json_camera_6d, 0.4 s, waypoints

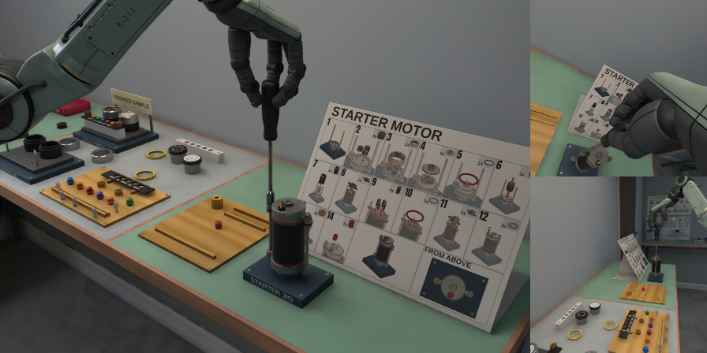R -6 -127 859, 1 91 42, 82 -25 52, 15, tips 19 47 147, 28 75 152, 7 88 150, -15 63 144. Base. Camera 580, -1 -91 -42
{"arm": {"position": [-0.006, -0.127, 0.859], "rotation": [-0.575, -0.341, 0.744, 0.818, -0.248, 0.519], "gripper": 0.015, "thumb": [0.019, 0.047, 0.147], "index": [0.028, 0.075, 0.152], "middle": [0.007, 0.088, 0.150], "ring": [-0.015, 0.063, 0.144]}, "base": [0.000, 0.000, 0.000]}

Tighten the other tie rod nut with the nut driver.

{"arm": {"position": [-0.003, -0.129, 0.864], "rotation": [-0.223, -0.412, 0.883, 0.975, -0.099, 0.200], "gripper": 0.000, "thumb": [0.020, 0.060, 0.143], "index": [0.028, 0.073, 0.151], "middle": [0.006, 0.080, 0.148], "ring": [-0.017, 0.064, 0.143]}, "base": [0.000, 0.000, -0.001]}
